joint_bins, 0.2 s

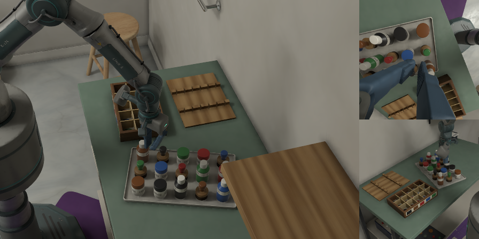R joints 39 38 104 0 38 -66, 455 -342 156, 0 0 -100, -47 88 0, 11. Torso joints 277. Base. Camera -68 -1342 1432, 38 59 -72, 86 -51 4

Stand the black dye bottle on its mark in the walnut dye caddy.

128 128 128 128 128 128 31 128 126 96 134
